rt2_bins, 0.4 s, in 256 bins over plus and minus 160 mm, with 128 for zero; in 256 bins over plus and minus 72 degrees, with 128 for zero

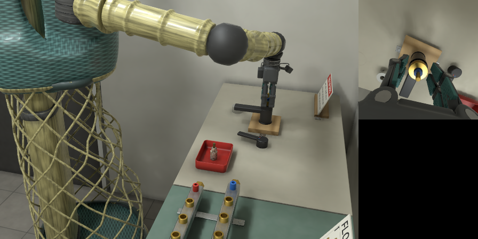R 766 -155 121, 0 0 -100, -31 -95 0, 56. Base. Camera 203 -1614 842, 12 87 -47, 99 -14 0

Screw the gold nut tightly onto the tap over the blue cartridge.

0 128 128 128 128 128 128 251 128 128 128
